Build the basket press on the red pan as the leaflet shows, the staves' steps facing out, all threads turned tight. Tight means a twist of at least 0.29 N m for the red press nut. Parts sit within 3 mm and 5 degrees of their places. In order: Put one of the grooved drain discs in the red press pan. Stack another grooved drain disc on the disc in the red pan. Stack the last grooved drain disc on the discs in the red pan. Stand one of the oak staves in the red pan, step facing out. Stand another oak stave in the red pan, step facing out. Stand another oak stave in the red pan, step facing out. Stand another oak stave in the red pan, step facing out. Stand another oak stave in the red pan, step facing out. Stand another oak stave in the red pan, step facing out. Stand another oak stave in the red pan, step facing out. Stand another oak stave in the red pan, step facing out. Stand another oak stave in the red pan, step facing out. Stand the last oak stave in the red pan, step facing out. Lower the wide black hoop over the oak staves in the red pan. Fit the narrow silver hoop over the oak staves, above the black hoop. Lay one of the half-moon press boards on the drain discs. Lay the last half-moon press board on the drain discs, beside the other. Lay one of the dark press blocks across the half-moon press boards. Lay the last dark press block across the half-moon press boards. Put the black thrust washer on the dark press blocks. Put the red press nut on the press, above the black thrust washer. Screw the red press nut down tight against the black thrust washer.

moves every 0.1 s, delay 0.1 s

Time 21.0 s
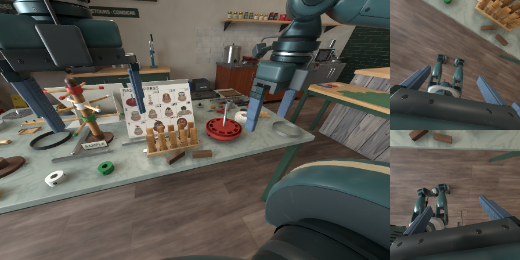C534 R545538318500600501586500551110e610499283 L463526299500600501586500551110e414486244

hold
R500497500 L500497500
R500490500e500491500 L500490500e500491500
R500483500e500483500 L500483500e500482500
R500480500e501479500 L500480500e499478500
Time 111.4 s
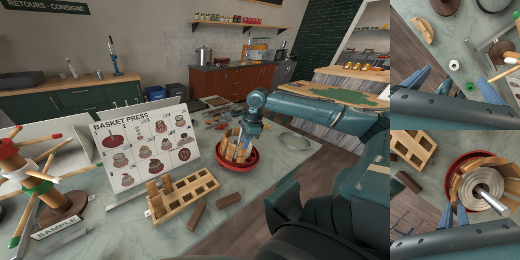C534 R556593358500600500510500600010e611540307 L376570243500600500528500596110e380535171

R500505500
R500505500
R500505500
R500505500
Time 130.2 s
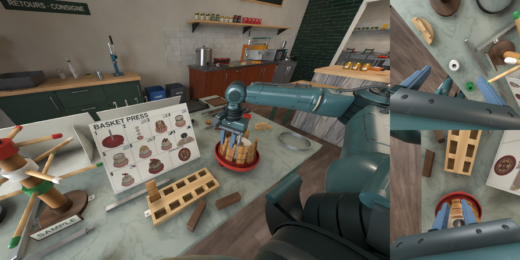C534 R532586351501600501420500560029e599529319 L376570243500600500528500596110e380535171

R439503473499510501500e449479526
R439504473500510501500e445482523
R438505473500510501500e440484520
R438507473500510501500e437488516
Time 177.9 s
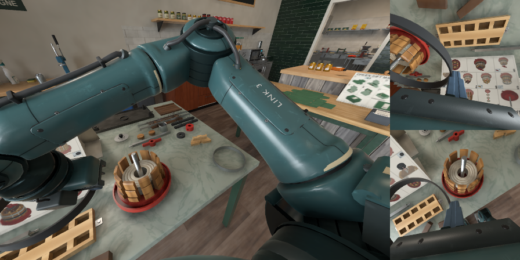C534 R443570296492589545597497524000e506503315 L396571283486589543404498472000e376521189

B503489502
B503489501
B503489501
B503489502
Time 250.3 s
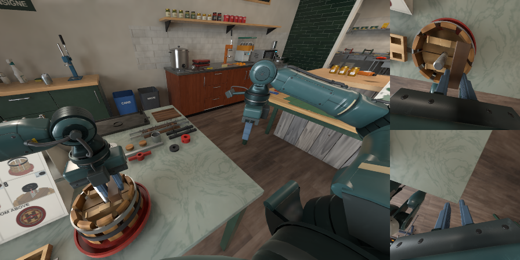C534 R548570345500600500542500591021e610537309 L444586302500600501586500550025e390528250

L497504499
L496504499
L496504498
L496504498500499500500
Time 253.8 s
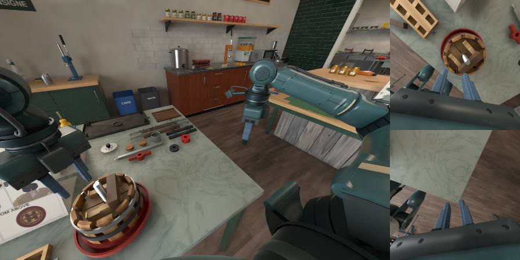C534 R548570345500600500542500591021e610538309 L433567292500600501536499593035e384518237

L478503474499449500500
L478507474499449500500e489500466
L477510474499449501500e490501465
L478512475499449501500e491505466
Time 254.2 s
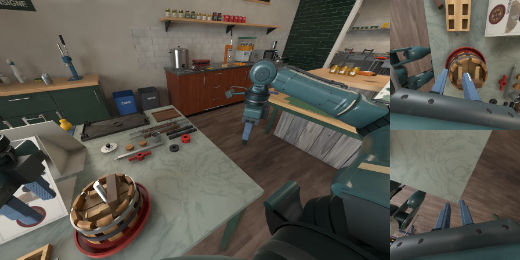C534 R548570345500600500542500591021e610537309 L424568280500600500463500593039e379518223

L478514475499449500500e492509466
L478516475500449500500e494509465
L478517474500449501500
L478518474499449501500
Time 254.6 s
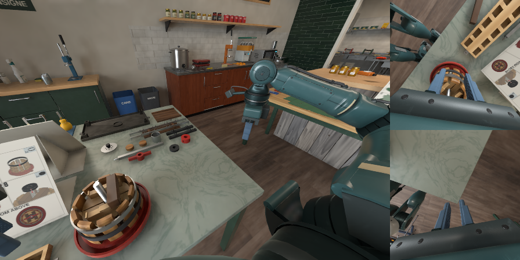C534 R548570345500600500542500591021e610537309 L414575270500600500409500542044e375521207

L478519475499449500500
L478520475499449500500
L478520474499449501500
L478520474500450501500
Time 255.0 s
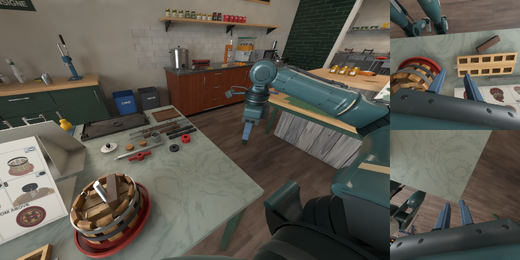C534 R548570345500600500542500591021e610537309 L405583258501600500405501468044e374528192

L478521475500449501500
L478521475499449500500
L478521475499449500500
L478522474500449501500
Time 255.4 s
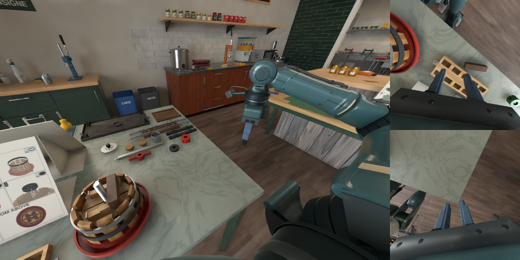C534 R548570345500600500542500591021e610537309 L396592248501600500452500412044e377537177

L479523474500450501500
L478524474499449500500
Re500499500 L478525475499449500500e516514475
L478527475499449501500e516514477
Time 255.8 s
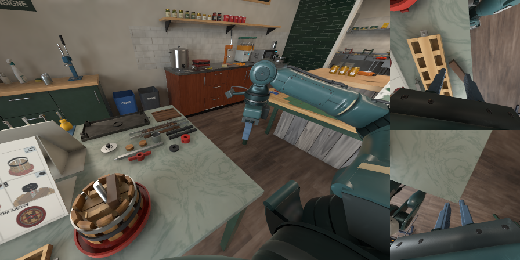C534 R548570345500600500542500591021e610537309 L386602236501600500526500403044e384543163

L479528477500453501500e515511481
L482529479499458500500e512507485
L486527484500468500500
L491523491500481501500
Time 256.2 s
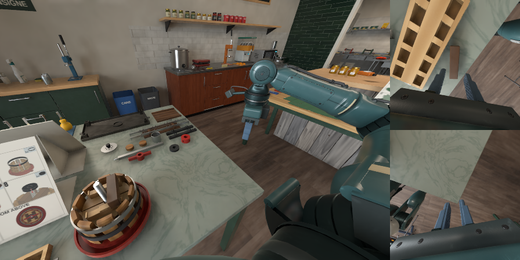C534 R548570345500600500542500591021e610537309 L378614227501600500579499439044e390548154

L497516495500491500500
L499507499500497500500
hold
hold
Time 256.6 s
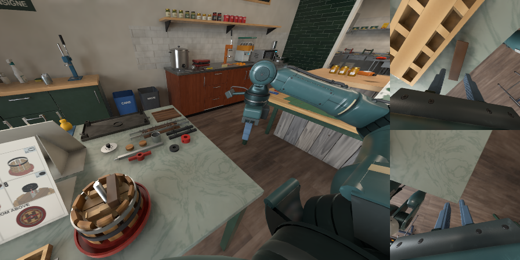C534 R548570345500600500542500591021e610537309 L376620225501600500586499450044e391548153

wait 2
L500508500
L500515499500501501500e496494504
L500517499
L500515500500501500460
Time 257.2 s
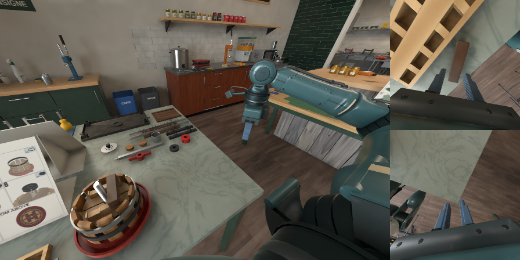C534 R548570345500600500542500591021e610537309 L376623225500600500586500449044e390547154

L500510500500500500460
L500505500500500500460
L500501500
hold
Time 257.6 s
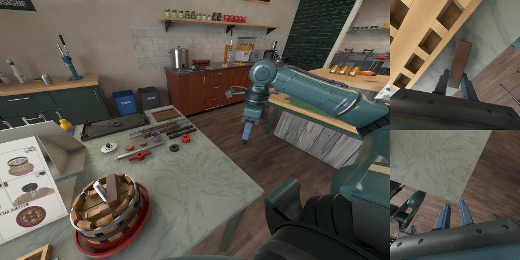C534 R548570345500600500542500591021e610537309 L376627225500600500586500449026e389546156

hold
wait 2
L500491501500501500500
L502481504500503500500
L507470512500509500500
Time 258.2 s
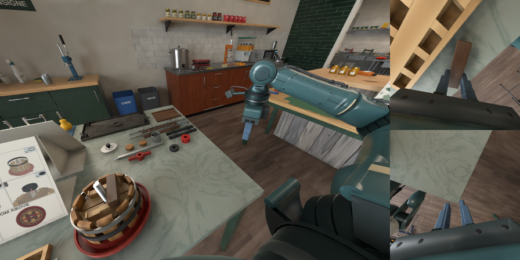C534 R548570345500600500542500591021e610537309 L376626225500600500586500448025e389546155

L513465522500517500500
L519463533500525500500
L524465541500531500500
L528468547500535500500
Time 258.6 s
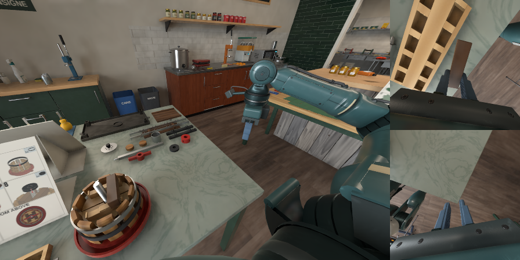C534 R548570345500600500542500591021e610537309 L381612234500600500572500430025e386544160

L529471548500537499500
L530474550500538499500
L530476550500538500500e485477561
L530478551501538500500e491477561
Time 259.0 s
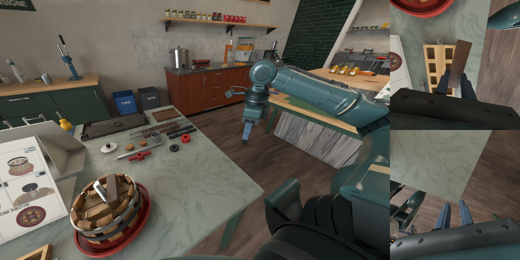C534 R548570345500600500542500591021e610537309 L392600251500600500532500405025e376537182

L529479551501538499500e497480560
L530480551500538499500e503482562
L531481551500539500500e509484563
L531483552501539500500e513487559
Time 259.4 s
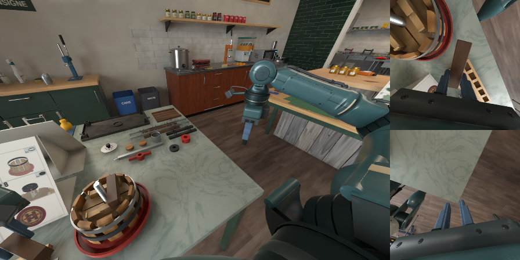C534 R548570345500600500542500591021e610537309 L406590276500600500470500405025e374528209

L529486550501538499500e516491553
L526491544501534499500e518495547
L521497537501528500500
L513506523501518500500
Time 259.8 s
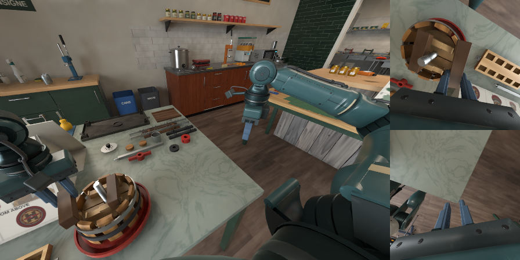C534 R548570345500600500542500591021e610537309 L419584297500600500424500435025e381524233

L506511511500509500500
L501508504
L500503501
hold
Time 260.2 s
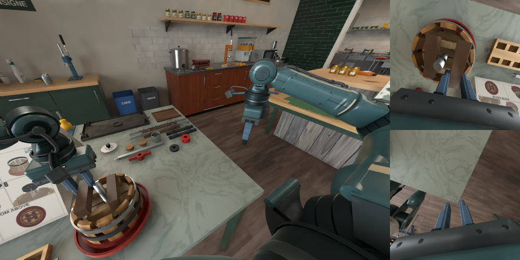C534 R548570345500600500542500591021e610537309 L422587303500600500413500450025e384525240

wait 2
L500501501
L501503502
L503504502501499500500
L503504502
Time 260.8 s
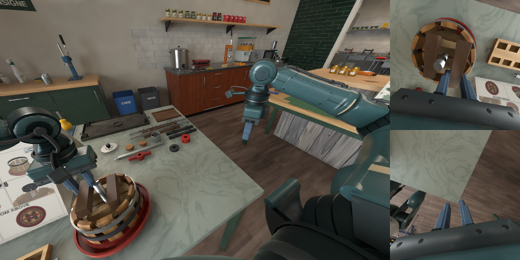C534 R548570345500600500542500591021e610537309 L423588304500600500414500450025e384526240

L503504502
L503504502
L502505502
L501505501
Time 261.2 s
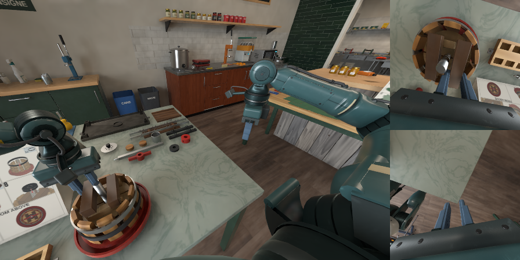C534 R548570345500600500542500591021e610537309 L424589305500600501414500449025e384526242

L500505500
L500505500
L500506500
L500507500
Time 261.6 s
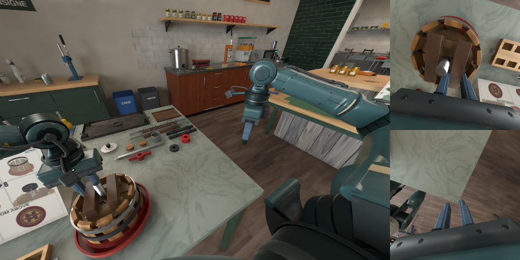C534 R548570345500600500542500591021e610537309 L424591305500600501414500449025e384527242

L500499500
hold
hold
hold
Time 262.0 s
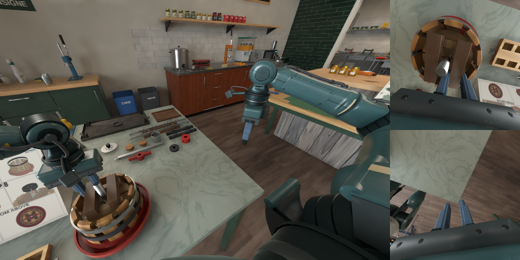C534 R548570345500600500542500591021e610537309 L424591305500600501414500449025e384527242

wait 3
L501499501
L501500501
L501502501
L501504500
L500504500
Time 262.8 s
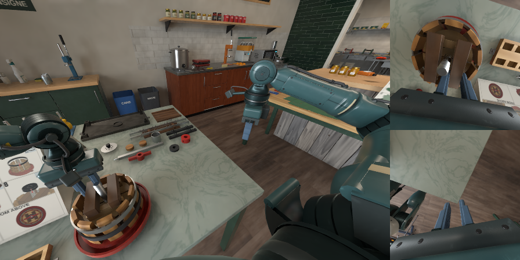C534 R548570345500600500542500591021e610537309 L424592305500600501414500449025e385528242

L500504500
L500505500
L500507500
L500500500
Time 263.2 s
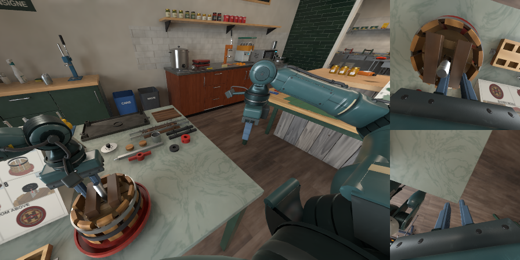C534 R548570345500600500542500591021e610537309 L424593306500600501414500449025e385528243

hold
hold
hold
hold
hold
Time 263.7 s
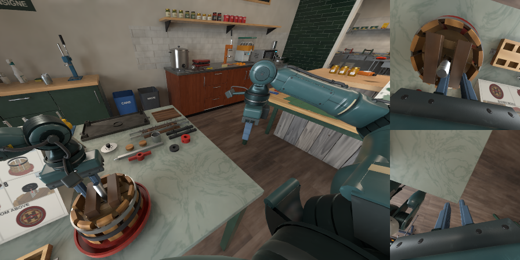C534 R548570345500600500542500591021e610537309 L425592305500600501414500449025e385528243

L500500500500499500510
hold
hold
hold
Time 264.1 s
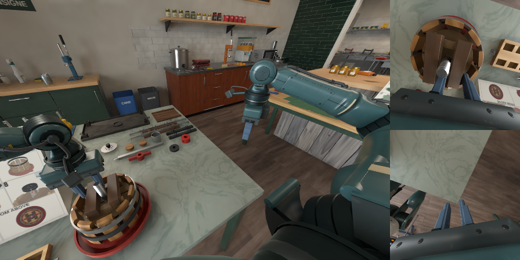C534 R548570345500600500542500591021e610537309 L425593305500600501415500448035e385528243

R499499502500499500500 L500497500
R494497507500496500500 L500489500
R488499515500492500500 L499478500
R479511527500486500500 L498466498
R472524536500480500540 L495458494500498500500
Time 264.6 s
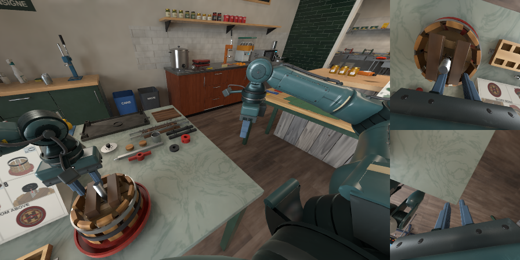C534 R546569348500600500537500593021e607536312 L424588305500600501415500448035e385526242

R467534542500477500540 L487453484500495500500
R466539543501476500540 L478456472500492500500
R466542543501476500540e461500528 L469468460500489500500
R466542543501477501532e458501526 L464484454499487500500
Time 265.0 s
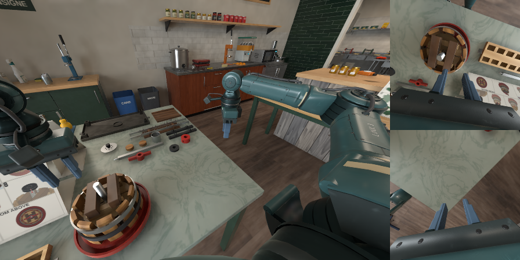C534 R532582365501600499506501600042e594534324 L419569298499600501418500442035e382519233

R466541544501477501500e455508524 L461496451499486499500
R468541543501477500500e451515522 L461503450499486499500
R470539540501478500500e450518518 L461507449499486500500
R473534534502481501500e454516514 L461507449499486500500
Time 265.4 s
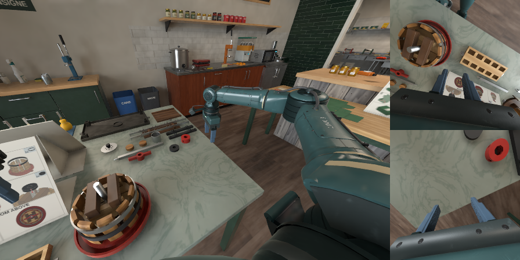C534 R520597381500600499476501597073e574537335 L405565281500600501429501429035e375521209

R480525525502486501500 L461507449499486500500
R488515516501491500500 L462507450499486500500
R495507508 L464506454499487500500
L469505461499489500500
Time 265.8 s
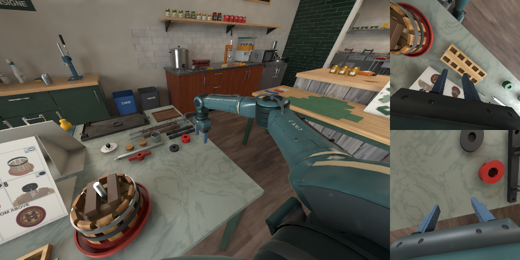C534 R510611394500600499452501588074e558543339 L387568256500600501448501415035e376531184

L478505472499492501500
L486504483499495501500
R500500501 L493502492
hold
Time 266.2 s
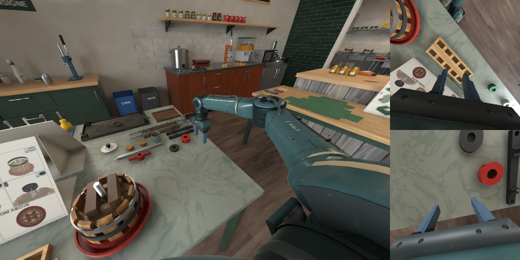C534 R509611395500600500451500587074e557543339 L378570244500600500458500409035e379537172

L500500500500500500500
hold
B500501500
B503505500
B506511500
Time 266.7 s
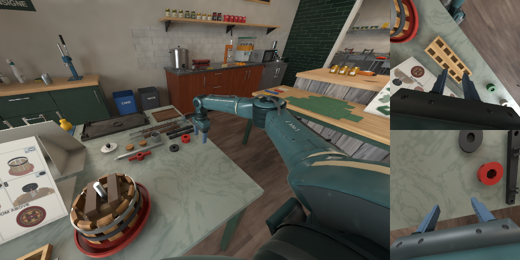C534 R509611395500600500452500587074e557543339 L377570243500600500459500409035e379537171

B510518500
L499501500 B513524500
B516529499
B518532499
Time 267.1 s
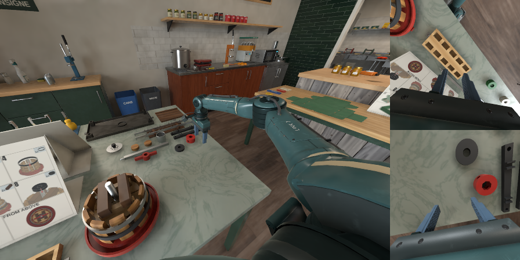C534 R509611395500600500452500588074e559543339 L377570243500600500459500409035e381537172

B520534499
B520534500
B518533500
B517531500
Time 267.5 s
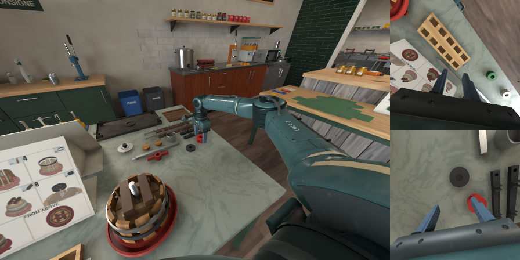C534 R509611395500600500452500588074e559543339 L377570243500600500459500409035e381537172

B515526499
B512521499
B508515500
B504508500
